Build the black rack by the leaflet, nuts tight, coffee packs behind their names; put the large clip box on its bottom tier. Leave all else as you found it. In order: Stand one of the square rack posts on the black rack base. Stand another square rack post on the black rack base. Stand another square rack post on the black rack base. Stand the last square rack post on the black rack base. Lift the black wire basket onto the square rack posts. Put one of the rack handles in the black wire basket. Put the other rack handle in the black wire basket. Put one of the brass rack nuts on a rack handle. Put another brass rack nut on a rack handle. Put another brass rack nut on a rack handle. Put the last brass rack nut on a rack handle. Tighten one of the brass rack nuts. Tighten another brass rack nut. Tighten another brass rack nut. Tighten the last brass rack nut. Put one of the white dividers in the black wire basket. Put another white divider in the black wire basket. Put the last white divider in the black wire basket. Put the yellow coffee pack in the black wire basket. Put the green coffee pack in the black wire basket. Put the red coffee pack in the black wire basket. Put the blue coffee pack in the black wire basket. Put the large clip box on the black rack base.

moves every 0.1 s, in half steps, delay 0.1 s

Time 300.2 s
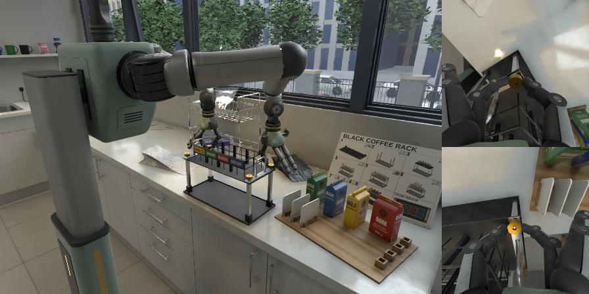C519 R547613508499600500568500427019t500479644i523598633m500516646r477598633e541510442 L484614569501600501598499520018t500519644i523402633m500483645r477403633e419508588

R496498500502542500500i500494505m500484494r500494505 L496498498500542500500t500488496i500506505m500517493r500507505
R496496500502588498500t500509497i500493504m500486495r500494504 L498498498500586500500i500507504
R496498498500610500500m500487495 L498496498500610500500i500505503
R498498498500614500500t500507498i500498502m500489496r500498501 L496496500498616500500t500490497m500515495r500503502
R498498498500576500500t500503499i500504497m500495498r500504498 L496498500498576500500t500496499i500498499m500506498r500500501
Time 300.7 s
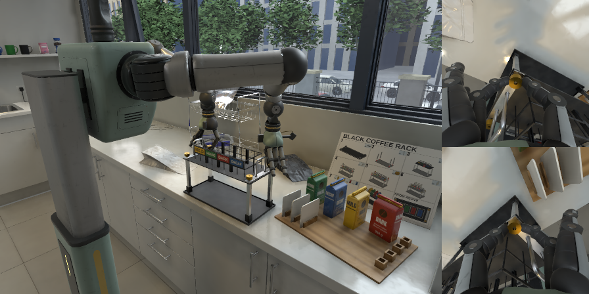C519 R547614509500600501509501400018t500480644i523586642m500516646r477586642e542513440 L483614569501600500590500456018t500519644i523411639m500484645r477411639e421504586

R498498498500526500500t500500499i500507495m500500499r500507495 L496498500500526500500t500500499i500497498m500499500r500498499
R498496500500466500500t500499500m500501500e499488508 L496498500500466500500t500501500
R498498500500414498500i500502499 L498498500500412498500i500499500e497522506
R496498500500388500500t500499500m500501500r500501500 L498498500502388498500t500501500i500500501m500499500r500497498
R496498500500386500500t500498500m500502500r500499501 L496498498502386500500t500502500i500500501m500499500
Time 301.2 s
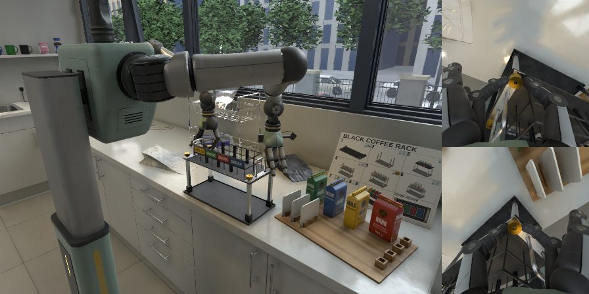C519 R547613508500600500528500404022t500478644i523592638m500518646r477592638e542513440 L484614569501600500597499474022t500521645i523408638m500481646r477411640e420504587

R498498500500424500500i500501500 L496500498500424500500i500500501m500499499
R496498498500470500500t500499500r500501500 L498500500500472500500r500499499
Rt500501500 L496498500500494500500i500496497m500499500r500497498
Rt500501500 L496498498t500501500i500495496m500498501r500495496
R498496500t500500501i500508494r500508494 Lt500499500i500489491r500489491
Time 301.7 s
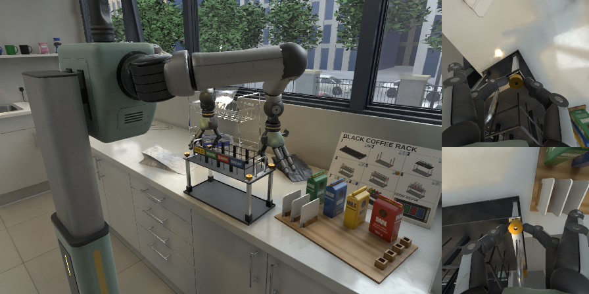C519 R547614508499600500568501427026t500477644i523592638m500520646r477592638e542510441 L483614569501600500598499520025t500523645i523409638m500480645r477408638e419508588

Rt500503500i500511491m500498500r500511491 Lt500497500m500502501
Rt500502500i500510492m500496499 Lm500503499r500494495
Rt500501500m500500501 Lt500500501m500500501r500497497
Rm500500501 Lt500498500m500502500r500499499
Rt500505499i500500499m500493498r500500499 Lt500496499m500505499
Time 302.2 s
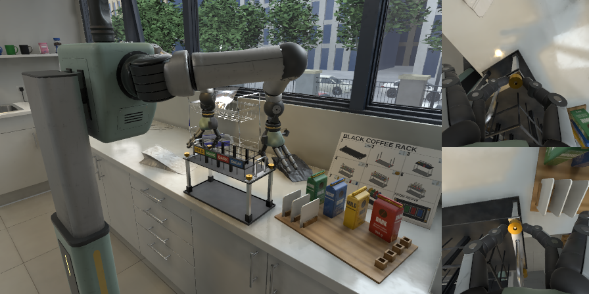C519 R547613508499600501568501426023t500478645i523602630m500519647r477602630e542510441 L483614569501600500598499519023t500521645i523399631m500480646r477398630e419508588

Rt500510497i500496503m500485494r500496503 Lt500490496i500502501m500514495r500502502
Rt500513496i500494505m500480492r500493506 Lt500487495i500505504m500519493r500505504
R496498498500504500500t500511496i500494505m500484493r500493506 L498498498500504500500t500489496i500507506m500516494r500508506
R496498498500540500500i500494505m500485495r500495504 L498498498500540500500i500506504r500508506
R496498500500586500500t500508497i500494505m500488496r500496503 L496498500500586500500i500504503m500514495r500507505
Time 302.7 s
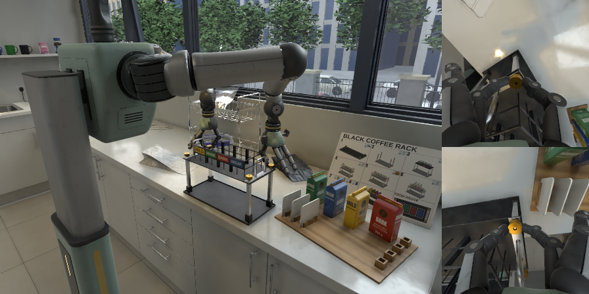C519 R547613508499600500564501423018t500481644i523596634m500516646r477594637e542510441 L484614569501600500599499515018t500519644i523406637m500484646r477405636e419508588

R498498500500612498500i500493505m500489496r500496502 L496498500500612500500t500490497i500503502m500513495r500507504e511468487
R498498498500614498500t500506498m500491497 L498498500500614500500t500492497i500504503m500511496r500505503
R498498498500576500500t500502499i500499500m500496499r500501500e500506504 L498498500500576500500t500497499i500501501m500505499r500499500
R498498498500526500500t500499500i500505497m500499500r500503498 L496498498500526500500t500501500i500499499m500501500r500495497
R498498500500464500500m500501500 L496498498500464500500m500499500
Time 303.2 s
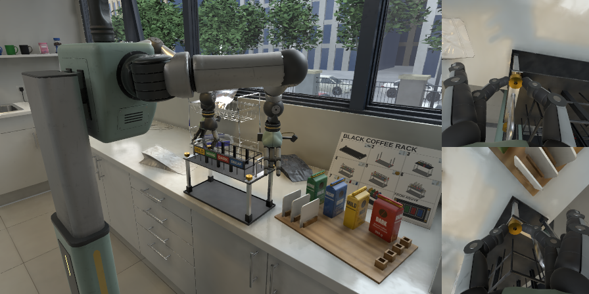C519 R547613508500600501486501401020t500480644i523590639m500517646r477590639e542514440 L484614569500600500577500437019t500520645i523411640m500483646r477410639e421501585

R496498498500412500500 L498498500500412498500t500501500i500497498
R496498500500390500500t500499500m500501500 L498498500500390498500t500501500m500499500
R498498500500388500500t500501500i500508493m500498499r500508494 L496500500500386500500t500499500i500487490m500501500r500490492
R498498500500422500500t500505499i500506495m500491497r500509493 L496500500500422500500t500494498m500509497r500492494
Rt500510497i500501499m500484494r500502498 L498498500500470500500t500489496i500494495m500516494r500499499
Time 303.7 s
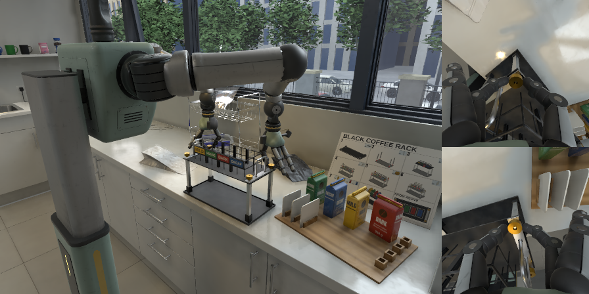C519 R547613508500600500563501422022t500479645i523597634m500518646r477595636e542511441 L483614569501600500599499513022t500521645i523406636m500482646r477404634e419507588

R496498498500494500500t500512496i500494505m500481493r500495503 Lt500487496i500502501m500519493r500506504
R496498498500502500500i500494505 L498498498500504500500t500488496i500505504m500517493
R496498498500540500500i500494505m500484494r500493504 L498498498500540500500i500505503m500517493r500507505
R496498500500588500500t500509497i500494504m500486495r500493504e500512504 L496498498500586500500i500503502m500516494r500507504e509472489
R498498500500612498500t500508497m500488496r500493504 L496498500500610500500t500490496m500515494r500507504
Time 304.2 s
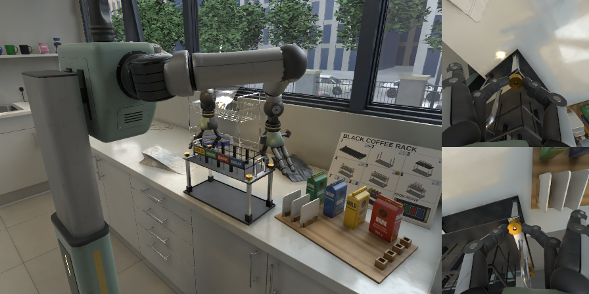C519 R547614508499600500550501414018t500480644i523593637m500516646r477591638e542511441 L484615569500600500600500498018t500519644i523409639m500484646r477409638e420508588

R498496498500612498500t500506498m500490497 L496496500500614500500t500492497i500504502m500513495r500505503
R498498498500576500500t500503499i500502499m500496499r500501500 L498498500500576498500t500496499i500501501m500505498r500499500
R498498498500528500500t500499500m500500499r500504498 L498498498t500501500i500499499m500499500r500495498
R498498500500466500500i500503498m500500499 L496498498500466500500
R498498500500412500500t500499500m500501500 L496498498500412500500t500501500
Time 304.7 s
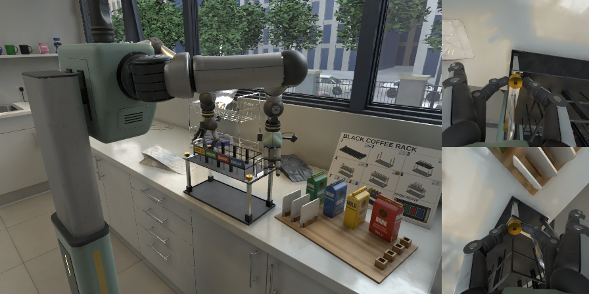C519 R547614508500600500490500401021t500479645i523592638m500517646r477588639e542515440 L484614569501600500580499439020t500520644i523410640m500482646r477410639e421501585

R498498500500388500500t500499500e497476512 L496498500500388500500t500501500m500500499
R496496500500386500500t500501500i500509493r500513490 L496498500500386500500i500486490m500501500r500489491
R496496500500424500500t500506499i500510492m500492498r500511492 L498498500500424500500t500494499i500484488m500507498r500490492
R496498498500470500500t500511497i500506495m500485495r500503498 L498500500500470500500t500489497i500489492m500515495r500495496
Rt500513496i500498502m500481493r500494504 Lt500487496i500499499m500518493r500503502
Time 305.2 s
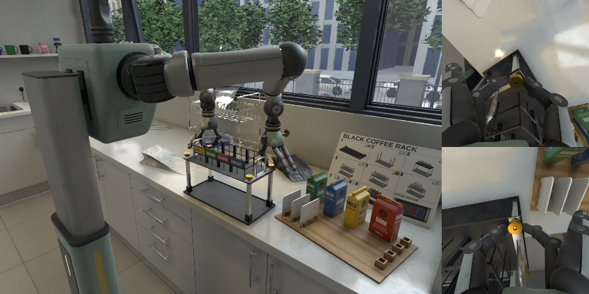C519 R547613509499600500567500426020t500480645i523598633m500517646r477599632e541510442 L483614569500600500598500519020t500521645i523404635m500483646r477401632e419508588

R498498498500504500500t500511496i500494505m500484493r500494505 L498498498502504500500i500505504r500507506
R498498500500542500500t500510497i500494504m500486495r500493504 L496498498500542500500i500506505r500506505
R498498500500588500500t500508497i500495504m500489496r500493504 L496498500500588500500i500504503m500516494r500507505e507472491
R496498500500612498500t500507498m500491497r500493504 L496498500500612500500t500490497i500503502m500515495
R496498498500614498500t500505498m500492497r500495503 L498498498500614500500t500491497m500512496r500503502
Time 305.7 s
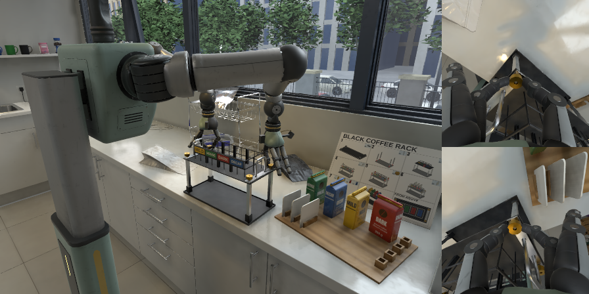C519 R547614509499600500541501409018t500480645i523590639m500516646r477590638e542512441 L483614569501600500599499488018t500520644i523409638m500484645r477407638e420506587

R498498498502576500500t500502499m500497499r500501500 L498498500498576500500t500496499i500500499m500505498r500497498
R498498498500526500500t500499500m500499500r500504498 L496498500498526500500t500501500i500498499m500500499r500493495
R498498500500466500500m500501500 L496498500500466500500
R498498500500414500500 L496500498502414500500t500501500m500499500
R498498500500388500500t500499500m500501500e497476512 L498500500502388498500t500501500
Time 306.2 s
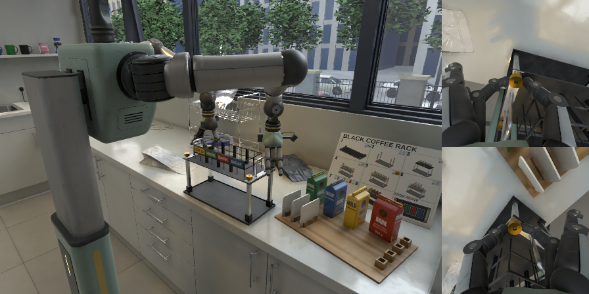C519 R547614508500600501506501400022t500479645i523590639m500518646r477590639e542514440 L483614569500600500589500453021t500521645i523408638m500482645r477410639e421503586

R496496500500386500500t500501500i500508494m500498500r500513491 L498498500500386498500t500499500i500492494m500499501r500489492
R496496500500424500500t500506498i500511491m500491497r500510493 L496498500500424500500t500494498i500491493m500507498r500489491e498516504
R496498498500470500500t500511497i500507494m500484494r500502499 L498498498500470500500t500489497i500495496m500514495r500493495
R498498498t500513495i500499500m500481492 Lt500487496i500502502m500518493r500501500
R498498498500504500500t500511496i500494505m500484493r500494505 L498498498500504500500t500488496i500506505r500504503
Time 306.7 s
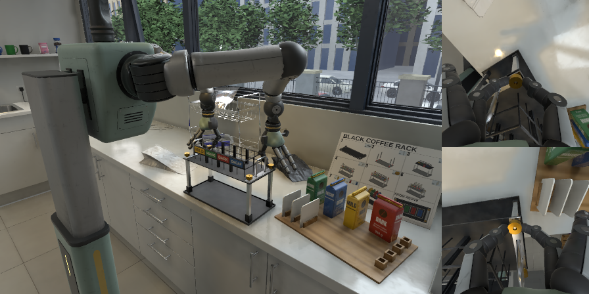C519 R547614508499600500568501427019t500480644i523598633m500516646r477597634e541510442 L484614569501600500598499520018t500520644i523402633m500483646r477403635e419508588

R498498500500540500500t500510497i500493505m500485495r500495503 L496498500500542500500t500488496i500507505r500505504
R498498500500586498500t500508497i500493504m500487495r500496503 L496498500500586500500t500489496i500506504m500516494r500507504
R496498498500612498500i500493504m500487496 L496498498500610500500t500490497i500504503m500515495r500506504
R496498498500614500500t500506498i500495503m500490496r500496503 L496498498500614500500t500492497i500504502m500512496r500503502e514472484
R498498498500576500500t500503499i500500501m500496499r500498501 L498498500500576500500t500497499i500501500m500505498r500497499
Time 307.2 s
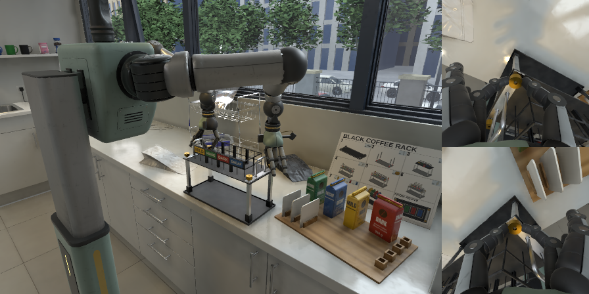C519 R547614509500600500509500400018t500480644i523588640m500516646r477591639e542513441 L483614569501600500590500455018t500519644i523410639m500483646r477412640e420504587

Rt500499500i500504498m500500499r500501499 Lt500501500i500498499m500500499r500496498
R498498500500466500500m500501500r500504497 L496498500500466500500m500499500
R496498500500412500500t500499500r500502499 L496498500500412498500t500501500
R496498500500388500500t500499500i500501499m500501500e497478512 L498500500500388498500t500501500m500499500
R496496500500388500500t500498500m500502500r500502498 L496500500500388500500t500502500m500498500
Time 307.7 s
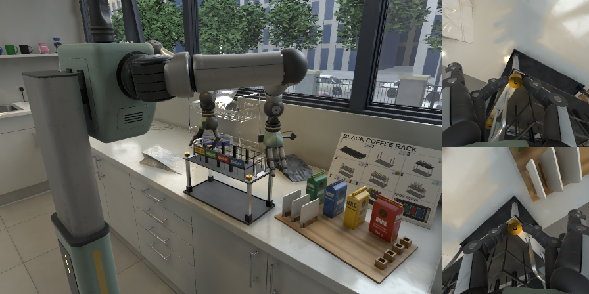C519 R547614508500600500528500404022t500478645i523591638m500518646r477588641e542514440 L484614569501600500597499474022t500521645i523408638m500481646r477408638e420504587

R498496500500422500500r500503497 L496498498500422500500
R498498498500472500500r500503498 L498498498502472500500
Lt500501500i500495496m500499500r500495496
R498498498500500500500 L498498498500500500500t500501500i500494495m500499500r500493494
R496498500i500505496m500502500r500505496 Lt500501500i500494495m500498500r500493494
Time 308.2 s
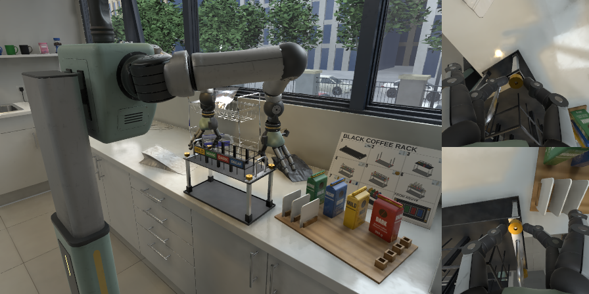C519 R547614508500600500568500426026t500477645i523591638m500520646r477592638e541510441 L483614569500600501598499519026t500523645i523407637m500479646r477406637e419509588

Ri500512491m500499500r500511491 Lt500499500i500492493m500500501r500492493
Rt500504500m500497500 Lt500496500m500503500
Rt500503499i500506495m500496499r500507494 Lt500497499i500497497m500504499r500497498
Rt500507498i500499501m500489497r500500499 Lt500499500i500498498m500501500r500499499
Rt500511496i500495505m500483493r500495504
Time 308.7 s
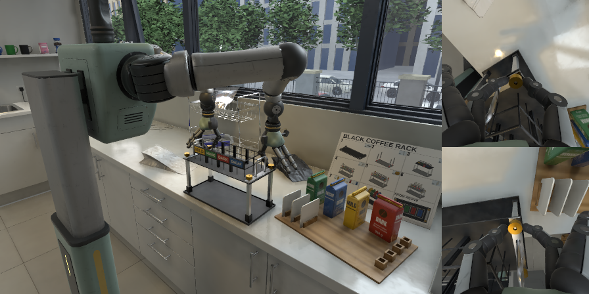C519 R547614508499600500568500426023t500478645i523602630m500519646r477602630e541510442 L483614569501600501598499519023t500521645i523398630m500481646r477398629e419509588

Rt500512496i500494505m500482493r500494505 Lt500495499i500501501m500506499r500502502
Rt500512496i500493506r500494505 Lt500490497i500504503m500514495r500506505
Ri500494505r500494505 Lt500487496i500506505m500519493
R498496500500502500500i500495504r500493505 L496498498500504500500i500506505m500516493r500506505
R498496498500540500500i500496503r500493504 L496498498500540500500i500506505m500516494r500506505e507486493
